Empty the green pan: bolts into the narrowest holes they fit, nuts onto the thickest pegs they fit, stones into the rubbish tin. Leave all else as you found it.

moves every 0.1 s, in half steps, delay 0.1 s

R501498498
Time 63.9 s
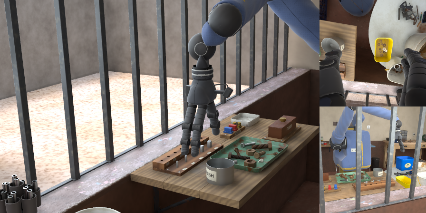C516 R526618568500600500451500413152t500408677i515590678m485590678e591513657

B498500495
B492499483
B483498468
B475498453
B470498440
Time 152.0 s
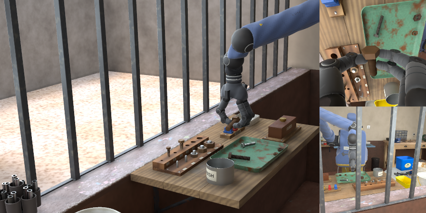C516 R565649688501600499576499435018t500478658i515520659m485518659e671530692

R438494506526408497500e428466407
R441496503539412501500e442460402
R446498503551418508500e464468426
R453498502559424516500e491478463
R457500502559430525500
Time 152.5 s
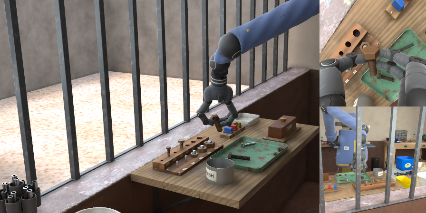C516 R549648691495597525599503511018t500478658i515520659m485518659e656520670

R461502504556436532500
R465502504550442539500
R469502501544446543500
R472502503537450544500e527514546
R474504503530454545500e531530567
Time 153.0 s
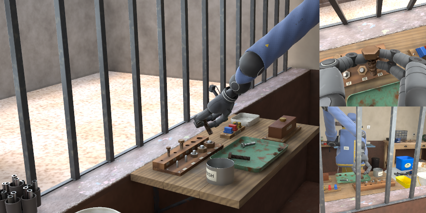C516 R538648693454574550579508561018t500478658i515519659m485518659e660516668

R476504504524456544500
R479504503517462539500e546570614
R483500503513468535500e556588627
R483500503507470532500e556602625
R485500504507470532500e554612617
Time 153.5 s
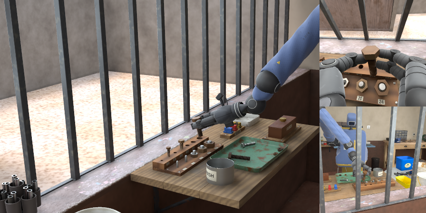C516 R530649695417540540548512587018t500478658i515519659m485518659e669528689

R482500505505470531500e544626609
R482504505503470532500e544646609
R484502506503474528500t500508496i500494498e538636590
R496500505501484518500e524588553
hold
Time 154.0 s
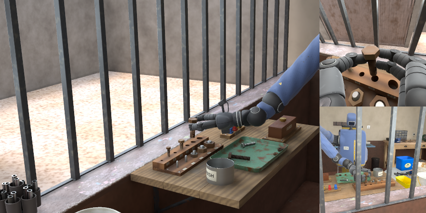C516 R524650696403515518520515597018t500479658i515519659m485518659e680557714

hold
hold
R500500500
R500504500499498497500e510516511
R501506498500498496500e516518514
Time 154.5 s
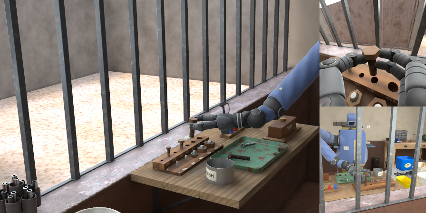C516 R524650696402511515516516597017t500479658i515520660m485518659e682561717

R502506496499500493500e517520515
R501506494499498493500e517520515
R501506494499498493500e516518514
R502508496499498493500e516520514
R501506498500500491500e515516511
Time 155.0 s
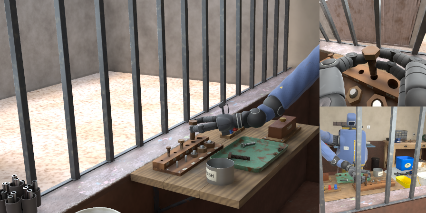C516 R524653696402516513516516597017t500479658i515520660m485518659e686565720

R499506497
R500504496500500496500e504512506
R500506496
R501504498
R501508498
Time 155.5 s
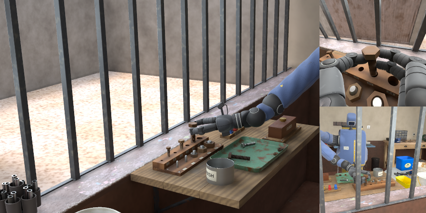C516 R524655696403520513516516597017t500479658i515520660m485518659e688567722

R499508497
R500508496
R499506497
R499504497
hold
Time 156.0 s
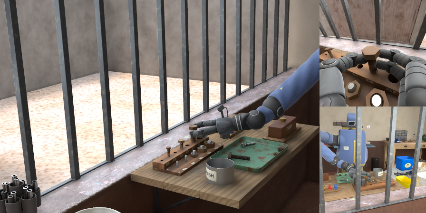C516 R524658696403521513516515597017t500479658i515520660m485518659e687569722

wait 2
R500498496t500504498i500497499m500497499
Rt500501500i500499500m500499500
Rt500499500i500501500m500501500
Rt500497500i500502500m500502500
Rt500496500i500504500m500503500
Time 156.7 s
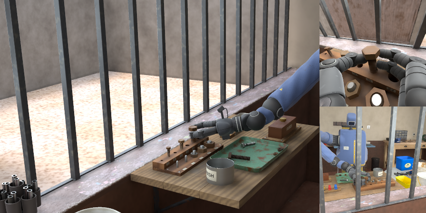C516 R524659696403521513516515597020t500478658i515521660m485520660e687570723

Rt500493500i500507499m500508500
Rt500489501i500509499m500511500
hold
Rt500497500i500503500m500504500
hold
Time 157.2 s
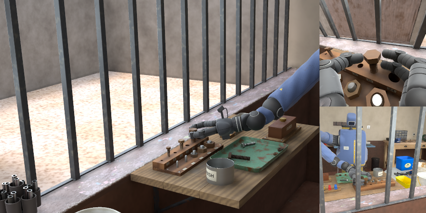C516 R524658696403521513516516597042t500466659i515530660m485531660e687570723

Rt500502500m500499500
hold
hold
hold
R515482496
R533466495501498498500
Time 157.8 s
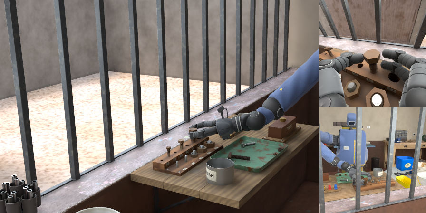C516 R524659696403521513516516597040t500468659i515530660m485530660e687570723

R549458494501494487500e569470512
R557466491501486474500t500496500i500504501m500504501e584460510
R568476492501478459500t500493506i500513513m500513513e591450505
R574486492501472445500t500485516i500516518m500516518e584448499
R580488493503470435500t500486516e562444489
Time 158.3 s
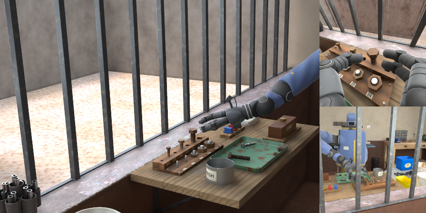C516 R537651694407536505510513599048t500465660i515535664m485535664e704561724

R587490492507468428500m500505506e531428472
R593490490511468424500i500501502e490400447
R598494488516466419500e449376419
R600498485521466417500e412374400
R602510485526466415500e388412408
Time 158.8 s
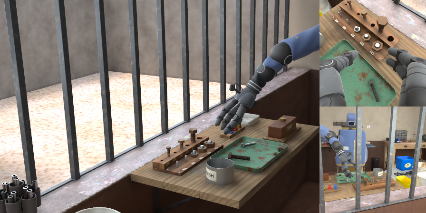C516 R561651692444582488487506599074t500451677i515548678m485548678e710540715

R598524484529470419500e373464432
R572538487523478440500e391506465
R540544490514488465500e419518480
R518530495508494482500e449512485
R506512496e470504488
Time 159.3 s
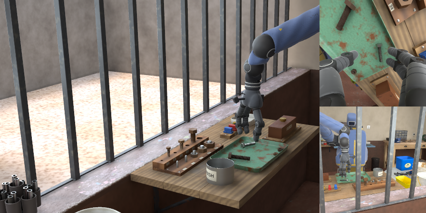C516 R583659690496600498467500594074t500451676i515548678m485548678e689531702

hold
R499498497
hold
hold
R498514495
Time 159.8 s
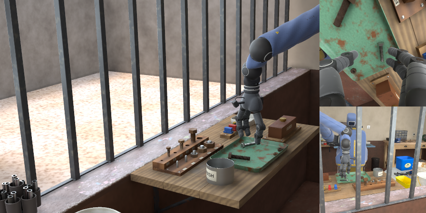C516 R584660689500600500466500594074t500451676i515548678m485548678e685530700

R496528494
R496534494
R498526495500500500500
R503516488
R507508481
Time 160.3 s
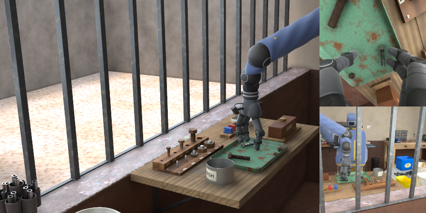C516 R583667689500600500466500594074t500451676i515548678m485548678e683534702

R508502473
R510500469
R509496471
R509492476
R499480493500496500500
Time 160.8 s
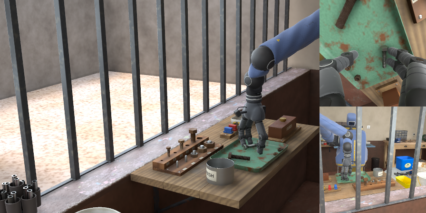C516 R585668683500600500466500594074t500451676i515548678m485548678e683534702

R490472513500494500500t500505494i500496495m500494493
R479482530500490500500t500510489i500488484m500487482
R478496534500488500500t500513484i500488483m500488484
R483502523t500511488i500489488m500490490
Rt500507493i500490495m500490497
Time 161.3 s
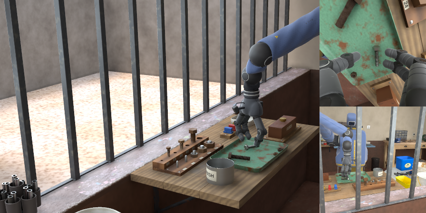C516 R582665687500600500460500592052t500461666i515536665m485535663e682533701

Ri500490498m500489499
Rt500503500i500494500m500495500
Rt500505500i500495500m500495500
Rt500506500i500497500
Rt500502500i500499500m500499500
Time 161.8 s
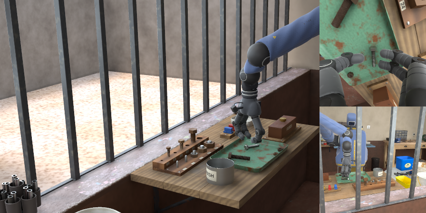C516 R582665688500600500459500591032t500470659i515525660m485524660e682533701

Rt500505498i500497498m500497498
Rt500500499i500499500m500499500
Rt500504498i500496498m500496498
Rt500502501i500500501m500501501
Rt500503500i500498500m500498500
Rt500500501i500501501m500502501
hold
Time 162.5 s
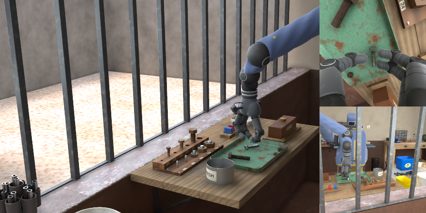C516 R582665688500600500459500591021t500477658i515521659m485521660e682533701

hold
R502516501
R501532503500502500500
R502538501
R501530498
R499522497
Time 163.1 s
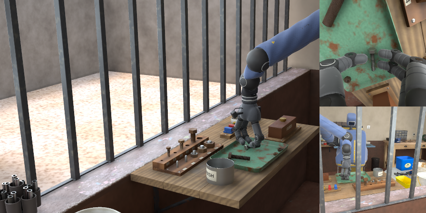C516 R582670689500600500460500592022t500476658i515521660m485522660e681536703

R499514497
R499508497
hold
hold
Rt500505501i500496501m500496501
hold
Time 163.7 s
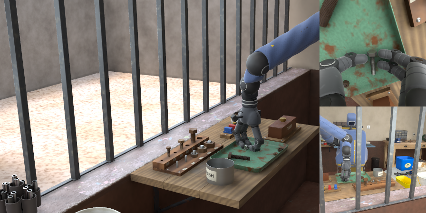C516 R582674689500600500460500592022t500477658i515521660m485522660e680539704

Ri500495500m500495500
Rt500504500i500495500m500495500
R501498498t500498500i500500499m500495500
Ri500501500m500495500
R501500498t500500499i500499499m500500499
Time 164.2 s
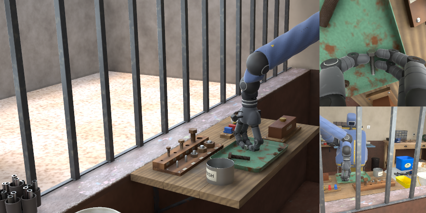C516 R582674689500600500460500592012t500482659i515517660m485516660e680538704

Rt500504499i500496499m500499499
Rt500506497i500495498m500498498
Rt500505498
Ri500495498m500497498
Ri500495499m500497499
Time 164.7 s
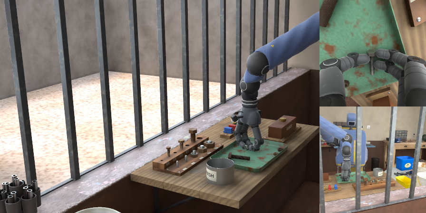C516 R582674689500600500460500592011t500482658i515516659m485514659e680539704

hold
R499500497
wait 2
Rt500505498i500495498m500496498
hold
Rt500506498
hold
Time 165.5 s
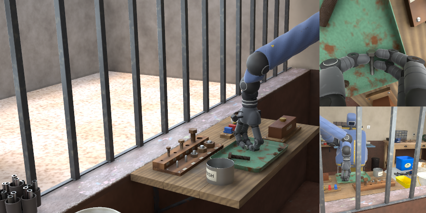C516 R582674689500600500460500592010t500482658i515516660m485513659e680539704

hold
R494470495499500502500
R485440493497500507500
R464410488489502519500
R443402480484502530500t500505498
R421406476478502543500t500505497
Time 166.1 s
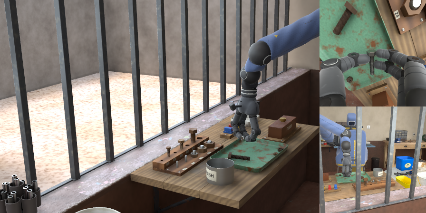C516 R577661687491599495461501592010t500482658i515516660m485513659e685536704

R403422471474502552500
R391442469470504559500
R385458467469504563500e551612576
R388476466469504563500e537630572
R391488465469504563500e520648567
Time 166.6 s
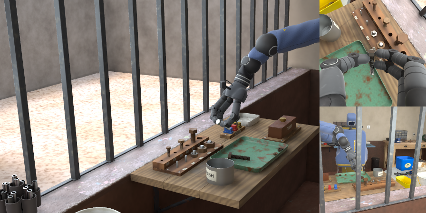C516 R549645680447581475462504592010t500482658i515516660m485513659e700550718

R393502466469506563500e505634551
R393508468471508562500e482604529
R397512465472508560500e457586513
R398518464472506560500e432592504
R402526468473508558500e414602495
